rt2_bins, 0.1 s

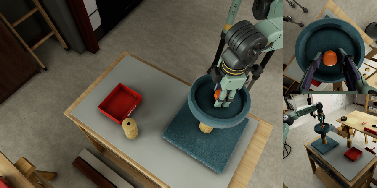R 787 -112 306, 0 0 -100, 91 41 0, 47. Camera 1209 -169 922, -46 -26 -85, -38 92 -8

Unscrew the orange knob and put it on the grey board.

0 128 128 128 128 128 87 155
